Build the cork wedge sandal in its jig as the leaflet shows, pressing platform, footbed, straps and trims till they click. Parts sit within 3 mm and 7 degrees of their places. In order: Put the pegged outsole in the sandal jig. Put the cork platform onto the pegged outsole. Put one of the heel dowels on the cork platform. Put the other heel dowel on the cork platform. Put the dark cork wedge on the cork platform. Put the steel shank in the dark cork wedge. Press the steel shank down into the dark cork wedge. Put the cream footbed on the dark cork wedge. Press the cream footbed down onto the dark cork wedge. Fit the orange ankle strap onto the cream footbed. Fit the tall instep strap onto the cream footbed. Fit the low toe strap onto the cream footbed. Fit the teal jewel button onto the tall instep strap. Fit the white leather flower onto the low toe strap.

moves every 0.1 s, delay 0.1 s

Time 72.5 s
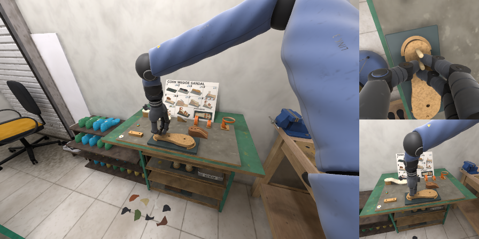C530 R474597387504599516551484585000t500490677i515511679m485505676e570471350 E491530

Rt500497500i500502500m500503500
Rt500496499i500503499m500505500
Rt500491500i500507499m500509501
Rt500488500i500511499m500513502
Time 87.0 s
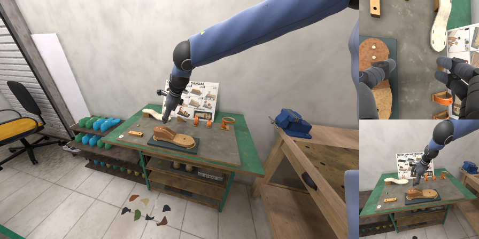C530 R486579409478583552534457584068t500446677i515537665m485537666e600464335 E491530

R520507535503501497500t500511492i500489495m500490494
R518508535500500499500t500512486i500491498m500490498e509515509
R517510534496499502500t500512484i500494500m500494500e516520510
R518512533491497506500t500511489i500495500m500495500
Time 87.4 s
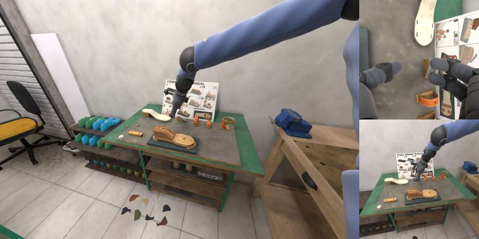C530 R494583424479583551533457584041t500462664i515525660m485526660e604470338 E491530

R518514532486495511500t500509495m500497500
R517517529484494514500t500507499e535541512
R515519526483494516500t500506500e523528508
R512520521485494516500t500505500e512518506
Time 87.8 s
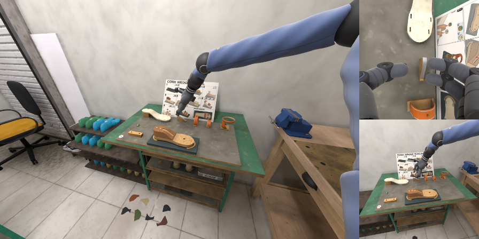C530 R500590437460587529532484593029t500471659i515523660m485523660e615483342 E491530

R508519515489495513500t500504499i500499499e508518508
R505518509493497509500t500505498i500497499m500497499e507520509
R503515504497498506500t500500499i500499500m500499500e505516508
R501508501499499503500t500501500i500501500m500501500e504510505
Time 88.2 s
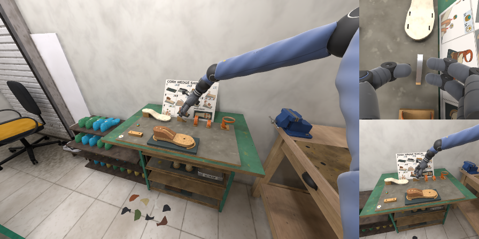C530 R503598441447583516528500596022t500476658i515521660m485521660e618488345 E491530

R500503498m500501500
hold
hold
hold
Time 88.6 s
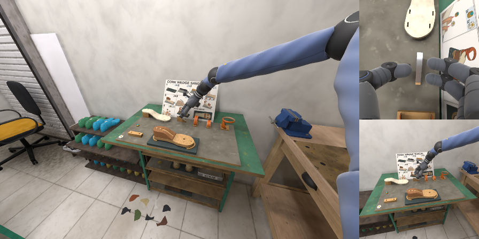C530 R503600441446583516528500596024t500476658i515523660m485522660e618490345 E491530

R500507499
R500516499e497507506
R500517499
R499511499
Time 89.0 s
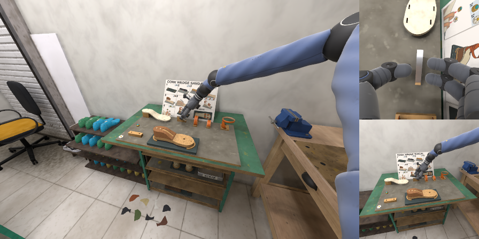C530 R503605441446583516528500596024t500476658i515523660m485522660e617491347 E491530

R499505498
hold
hold
hold
Rt500505500i500495500m500495500
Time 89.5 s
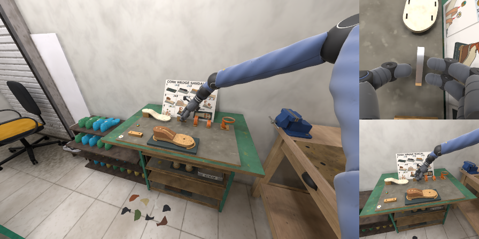C530 R503607441446583516528500596024t500476658i515523660m485522660e618492347 E491530

hold
hold
Rt500503500i500495500m500495500
Ri500495500m500495500
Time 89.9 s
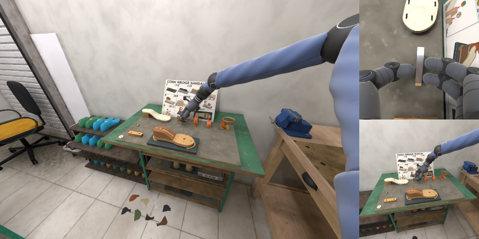C530 R503607441446583516528500596013t500481658i515517660m485517660e617492347 E491530

Rt500503500m500495500
Rt500503500i500495500m500495500
Rt500504500i500495500m500495500
Rt500504500m500495500
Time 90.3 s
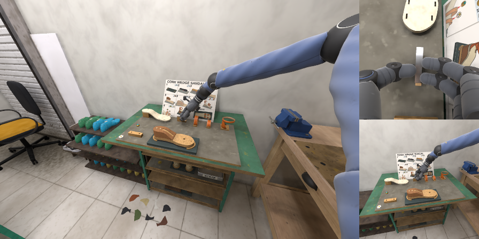C530 R503607441446583516528500596005t500484659i515512660m485512660e617492347 E491530

Rt500499500i500500499m500499500
Rt500501499i500499499m500499499
Rt500502498m500498498
hold
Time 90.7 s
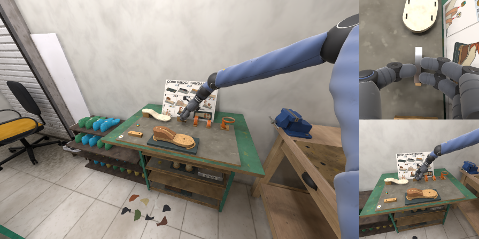C530 R503607441446583516528500596004t500484659i515511660m485511660e617492347 E491530

Rt500503498i500497499m500497498
hold
hold
R500496499
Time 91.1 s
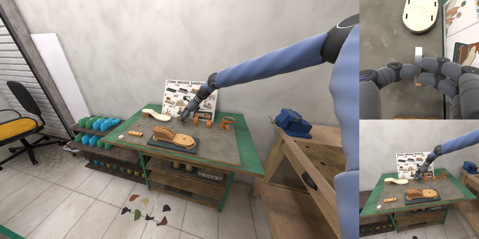C530 R503607441446583516528500596004t500485658i515511660m485511660e617492347 E491530

R500494499
R499491499
R499490499
R499489499
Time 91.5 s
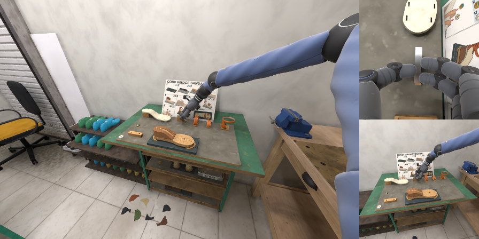C530 R503604441446583516528500596004t500484658i515511660m485511660e618491346 E491530

R499489499
R499490499
R499493499
R499496498
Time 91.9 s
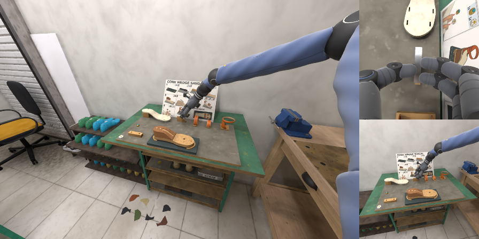C530 R503601441446583516528500596004t500484658i515511660m485511660e618489345 E491530

hold
hold
hold
R498488496
R496477490e500489492
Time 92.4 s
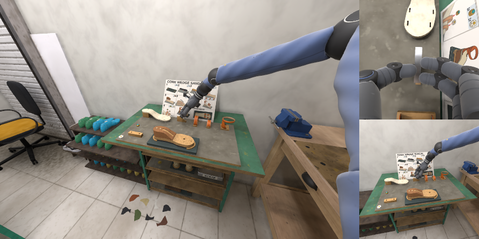C530 R503601441446583516528500596004t500484658i515511660m485511660e618489345 E491530

R491470475e509491488
R486469460500501499500e517497487
R482474450e517495485
R480481446e511490485
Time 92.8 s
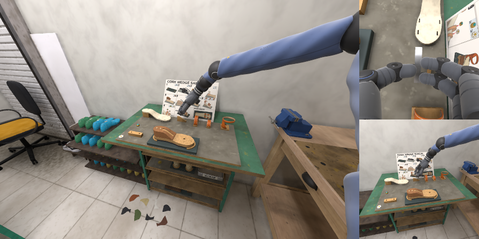C530 R499589429447583517529499596004t500484658i515511660m485511660e624484338 E491530

R478489443500500500500e511496489
R477493441e514506494
R479500442500500499500e511506497
R480504444e504501498
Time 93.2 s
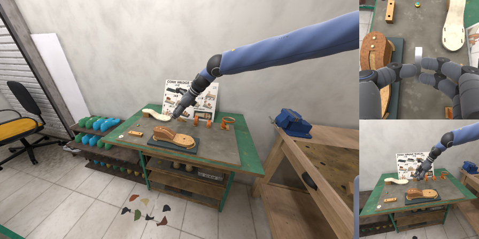C530 R490585405447583518530499595004t500484658i515511660m485511660e628483334 E491530

R481509451500500500500e499499500
R486514462e498502503
R491517477e498506506
R496517490
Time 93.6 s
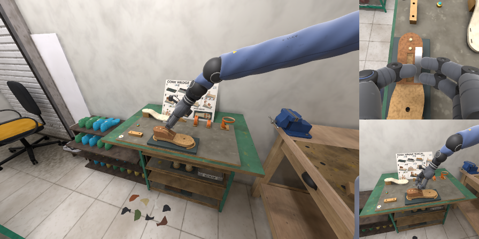C530 R484590387447583519531498595004t500484658i515511660m485511660e626483335 E491530

R499510497
hold
hold
hold
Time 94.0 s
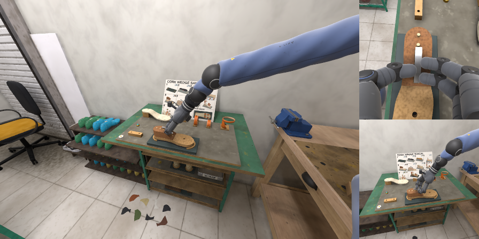C530 R483594386447583518530498595004t500484658i515511660m485511660e626484336 E491530

R499501499
R499503500
R499504499
R499502499500500499500
